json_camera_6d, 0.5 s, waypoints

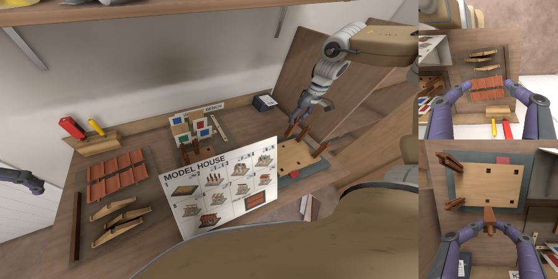R 386 -80 621, 0 64 76, -93 28 -23, 14, tips 0 -13 145, 0 17 146. L -382 111 269, 0 64 77, -93 28 -23, 60, tips 0 38 146, 0 -38 147. Base. Head -21 50. Camera 643, 0 -64 -77
{"right": {"position": [0.386, -0.080, 0.621], "rotation": [0.361, 0.713, -0.601, -0.933, 0.275, -0.233], "gripper": 0.014, "thumb": [0.000, -0.013, 0.145], "index": [0.000, 0.017, 0.146]}, "left": {"position": [-0.382, 0.111, 0.269], "rotation": [0.368, 0.716, -0.593, -0.930, 0.284, -0.234], "gripper": 0.060, "thumb": [0.000, 0.038, 0.146], "index": [0.000, -0.038, 0.147]}, "base": [0.000, 0.000, 0.000], "head": [-0.371, 0.873]}

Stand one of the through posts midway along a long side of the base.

{"right": {"position": [0.380, -0.078, 0.612], "rotation": [0.369, 0.716, -0.593, -0.930, 0.291, -0.227], "gripper": 0.000, "thumb": [0.000, 0.012, 0.131], "index": [0.000, -0.022, 0.122]}, "left": {"position": [-0.389, 0.118, 0.264], "rotation": [0.368, 0.718, -0.591, -0.930, 0.288, -0.230], "gripper": 0.059, "thumb": [0.000, 0.038, 0.147], "index": [0.000, -0.038, 0.147]}, "base": [-0.046, 0.066, -0.007], "head": [-0.370, 0.873]}
